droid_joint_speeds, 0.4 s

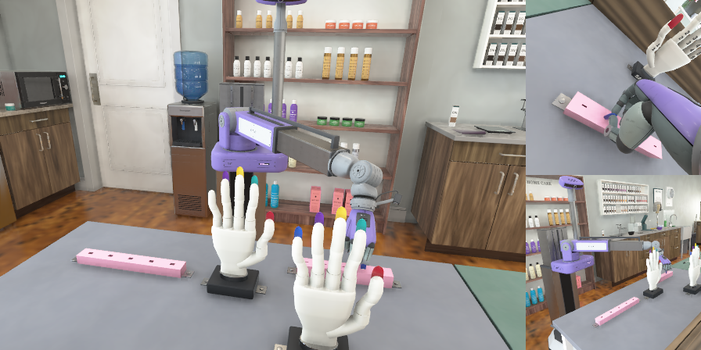R joints -30 87 251 -26 -65 54, 780 352 851, -7 2 -100, 95 -29 -7, 0, tips 17 38 104, 19 55 103, 6 36 87, -9 32 78, -18 33 70. Torso joints 600. Base. Camera 1468 64 1317, -95 3 -32, 2 100 3

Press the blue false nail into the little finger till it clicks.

[0.00, 0.00, 0.000, 0.00, 0.00, 0.00, 1.00, 0.008, 0.054, -0.039, 0.011, -0.044, -0.038, 0.000, -0.007, -0.016, 0.000, -0.003, -0.011, 0.005, -0.004, -0.014, 0.000, 0.000, 0.000, 0.000]
